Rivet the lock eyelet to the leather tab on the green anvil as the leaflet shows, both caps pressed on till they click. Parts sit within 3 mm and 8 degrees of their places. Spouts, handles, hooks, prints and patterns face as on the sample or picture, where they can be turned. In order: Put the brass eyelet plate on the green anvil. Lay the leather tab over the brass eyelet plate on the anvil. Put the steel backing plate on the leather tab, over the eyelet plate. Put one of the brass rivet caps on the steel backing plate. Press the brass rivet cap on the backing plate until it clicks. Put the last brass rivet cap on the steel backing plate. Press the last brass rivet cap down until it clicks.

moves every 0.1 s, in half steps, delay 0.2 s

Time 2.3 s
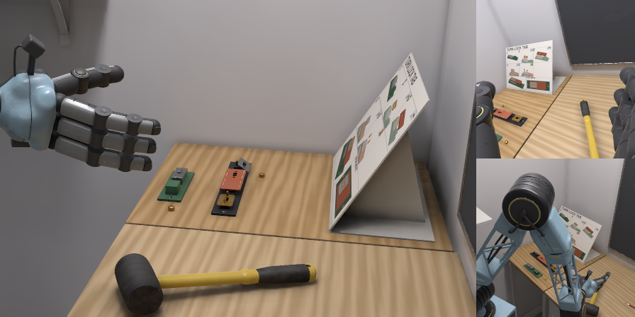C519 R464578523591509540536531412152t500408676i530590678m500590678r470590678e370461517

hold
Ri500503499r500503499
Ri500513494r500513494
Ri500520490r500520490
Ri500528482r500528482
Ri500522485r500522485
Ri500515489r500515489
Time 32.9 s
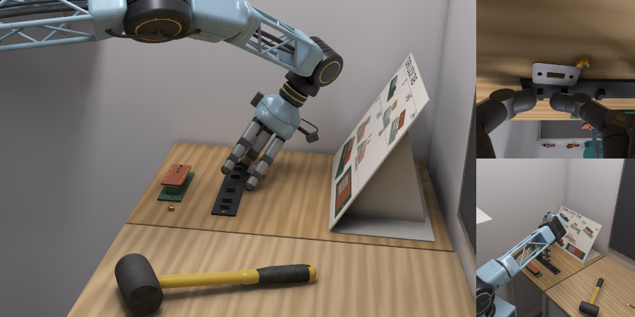C519 R509647664446584502490496401014t500465659i530614666m500503658r470614666e468548586

Ri500498502r500497502
Ri500496503r500497502
hold
Ri500499501r500498501
Rr500498501
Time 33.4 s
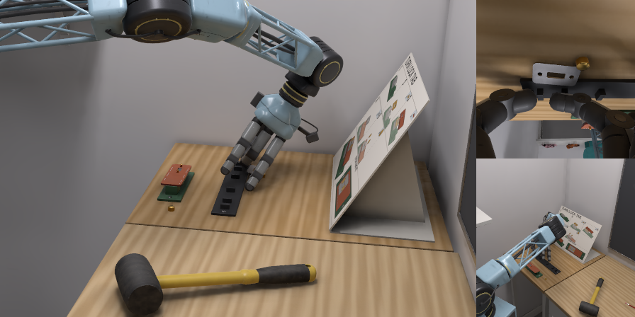C519 R509646664446584502490495401014t500465659i530612667m500503658r470610669e468548586

Rr500498501
Ri500501499r500497501
Rr500497501
Rr500498501
hold
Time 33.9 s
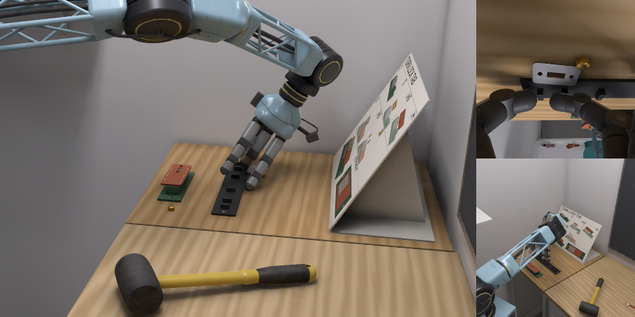C519 R509646664446584502490495401014t500465659i530611668m500503658r470605671e468548586

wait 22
R502494499501502497500m500502501r500501499
R504486499500502493500t500499500i500507495m500513502r500508495
R512482500500504486500t500498500m500526503r500516489
R518484498497506478500t500497500i500515488m500529502r500518487
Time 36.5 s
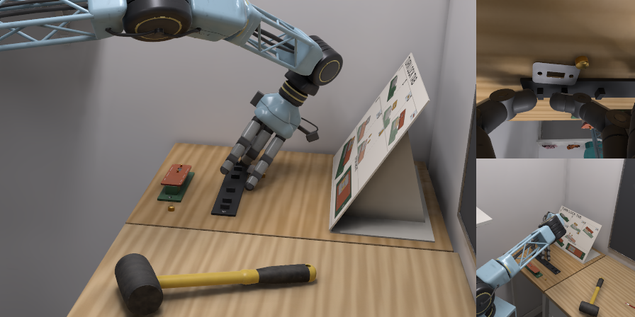C519 R510645664449586502489495401020t500465659i530612667m500509659r470609668e468546585

R521490496496508472500i500511491
R522496497496506469500
R519502500498506471500
R516508499498506475500
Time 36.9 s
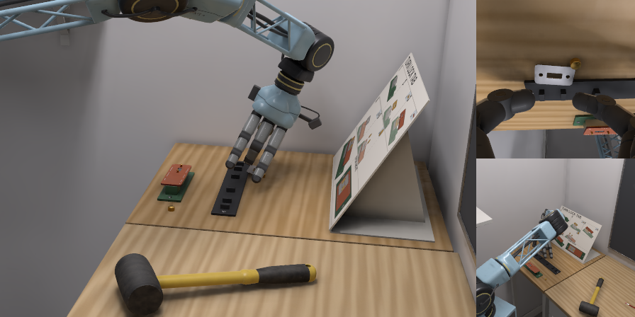C519 R515644663467595501483496402048t500463658i530624658m500534661r470624657e465536582

R509510499497506481500
R503510498498504487500
Rt500501500
hold
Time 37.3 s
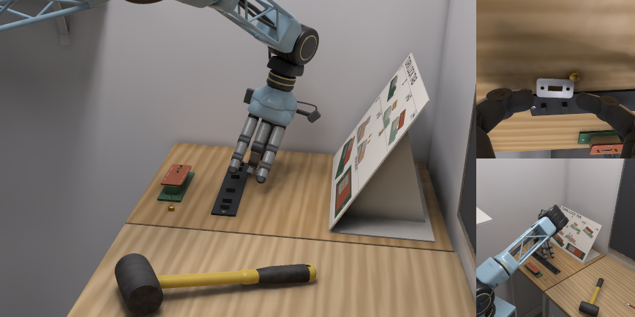C519 R517646663479598501479497402049t500462659i530625657m500534661r470624657e464529581

R500500500499500498500
hold
hold
hold
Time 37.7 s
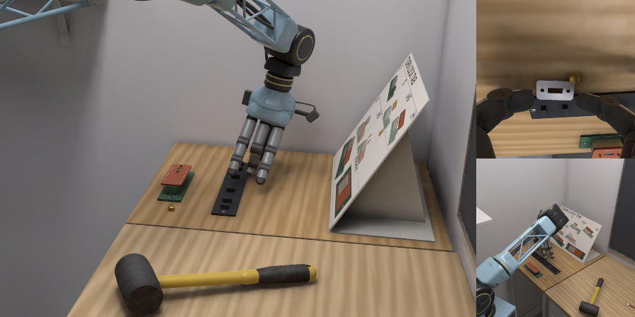C519 R517646663480598501479496402048t500463659i530625657m500534661r470624657e463529581

R500504500502500499500
R498508501503500498500
R497510499502502496500
R497510499502502496500
R497508499
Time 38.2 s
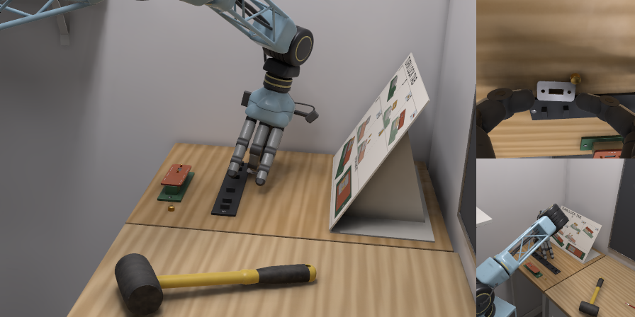C519 R517647663482598502479498402048t500463659i530625657m500534661r470625657e463529580

R499510498
R500510500
R498508501
hold
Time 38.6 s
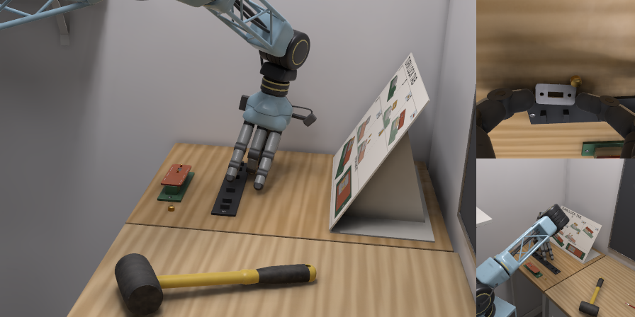C519 R517649663483598503478499402048t500463659i530625657m500534661r470625657e464529579

R499502498
hold
hold
hold
hold
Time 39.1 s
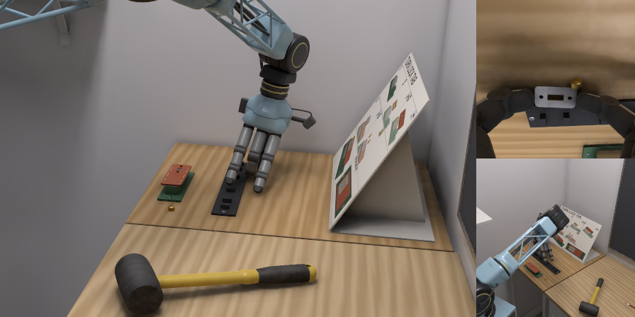C519 R516650663483598503478499402048t500463658i530625657m500534661r470625657e464529579

R498502501
hold
Rt500501499m500499499
R500504500t500504499m500496499
R500502500
Rt500504500m500495500
Rt500499501m500498499r500499500
Rt500500501i500496503m500496498r500495504
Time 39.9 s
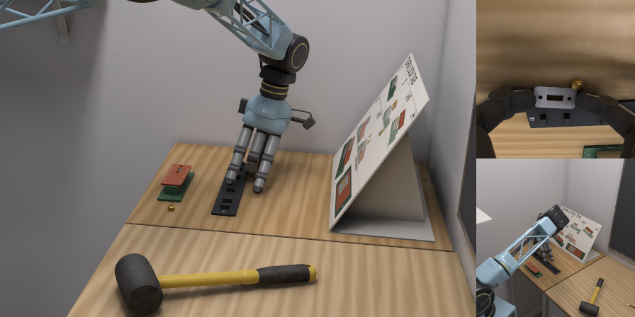C519 R516650663483598503478499402044t500465658i530625657m500533660r470625657e464529579

R500504500i500493506r500493506
Rt500503499i500493506m500495499r500493506
R500502500i500492506r500492506
Rr500492506
